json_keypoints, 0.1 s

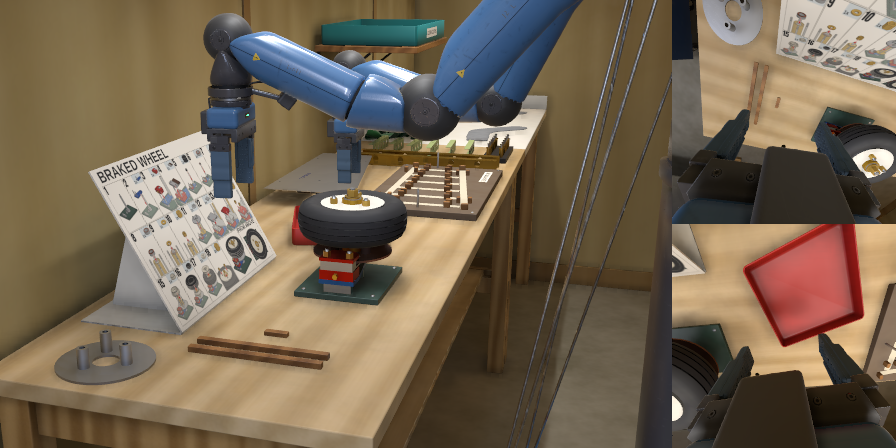R 534 -303 158, 0 0 -100, 0 -100 0, 94. L 615 217 251, 0 0 -100, 0 -100 0, 94. Camera 178 1456 556, 21 -94 -28, -98 -21 -1
{"right": {"points": [534.7, -303.4, 277.8, 534.4, -246.2, 157.9, 534.4, -360.2, 157.7]}, "left": {"points": [615.3, 217.1, 371.2, 615.0, 160.3, 251.1, 615.0, 274.3, 251.2]}}

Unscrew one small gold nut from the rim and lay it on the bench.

{"right": {"points": [526.8, -307.4, 279.0, 524.6, -244.7, 163.4, 520.6, -352.3, 155.4]}, "left": {"points": [607.9, 211.9, 371.7, 607.7, 174.7, 251.8, 614.2, 248.4, 251.8]}}
